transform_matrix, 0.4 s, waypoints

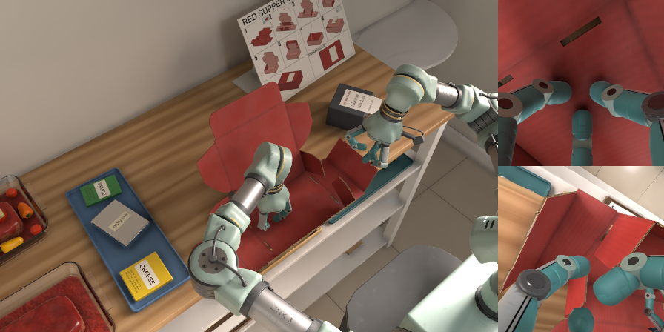R 456 -193 123, 7 24 -97, -3 97 24, 10, tips 0 0 146, 17 10 109, -16 10 109. L 521 76 17, 1 0 -100, 100 -4 1, 20, tips 0 17 147, 15 -9 146, -17 -8 146. Base. Camera 29 513 1058, 50 -38 -78, -62 -79 -1
right matrix: -0.997 -0.025 0.070 0.456 -0.007 0.970 0.244 -0.193 -0.074 0.243 -0.967 0.123; gripper: 0.010; thumb: 0.000 0.000 0.146; index: 0.017 0.010 0.109; middle: -0.016 0.010 0.109
left matrix: 0.039 0.999 0.008 0.521 0.999 -0.039 0.000 0.076 0.000 0.008 -1.000 0.017; gripper: 0.020; thumb: 0.000 0.017 0.147; index: 0.015 -0.009 0.146; middle: -0.017 -0.008 0.146
base: 0.000 0.000 0.000

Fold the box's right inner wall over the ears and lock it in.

right matrix: -0.939 0.068 0.337 0.441 0.203 0.900 0.385 -0.260 -0.277 0.430 -0.859 0.054; index: 0.016 0.009 0.109
left matrix: 0.034 0.999 -0.002 0.519 0.999 -0.034 0.003 0.075 0.003 -0.002 -1.000 0.003; gripper: 0.028; thumb: 0.000 0.019 0.148; index: 0.018 -0.013 0.149; middle: -0.023 -0.008 0.149
